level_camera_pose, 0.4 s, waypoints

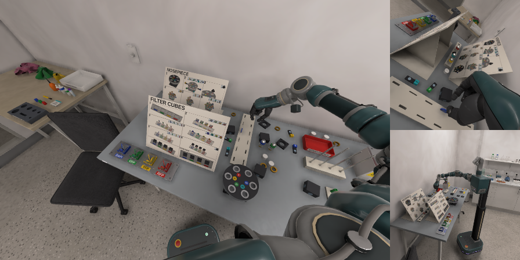R 303 486 462, -2 100 0, -91 -2 40, 5, tips 15 33 124, 16 61 126, 7 44 74, -10 40 66, -21 40 59. Base. Head -14 51. Camera 679, 0 78 63, 100 0 0
R576621366498600500409498540005t500500500i500500500m500500500r500500500l500500500 B500500500 E500500

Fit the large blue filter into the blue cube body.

R574638382496600502410495544005t500501500i500501500
